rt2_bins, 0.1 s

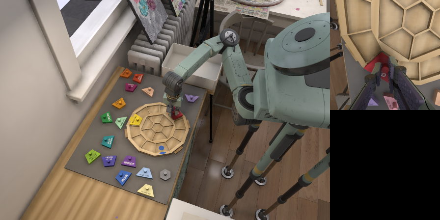R 553 -48 69, -5 -6 -100, 99 -12 -5, 12. Base. Camera 492 725 1172, 8 -57 -82, -99 -16 2

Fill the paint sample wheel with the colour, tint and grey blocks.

0 129 129 127 129 127 128 255 128 128 128
